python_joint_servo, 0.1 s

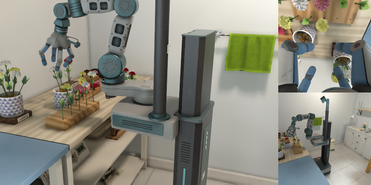R joints -17 -1 -22 125 14 60 -46, 513 93 1078, 31 -2 -95, 60 78 18, 76, tips 0 -47 157, 47 0 157, 0 48 158, -47 0 158. Torso joints 584. Base. Camera -454 1178 1385, 41 -86 -31, -90 -43 1
arm.servo_j([-0.293, -0.021, -0.392, 2.180, 0.236, 1.048, -0.799])
arm.gripper.move(0.076)
arm.move_thumb(0.000, -0.047, 0.157)
arm.move_index(0.047, 0.000, 0.157)
arm.move_middle(0.000, 0.048, 0.158)
arm.move_ring(-0.047, 0.000, 0.158)
torso.move(0.584)
base.move(0.000, 0.000, 0.000)

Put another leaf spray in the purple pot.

arm.servo_j([-0.438, -0.033, -0.469, 2.250, 0.357, 1.096, -0.696])
arm.move_index(0.048, 0.000, 0.157)
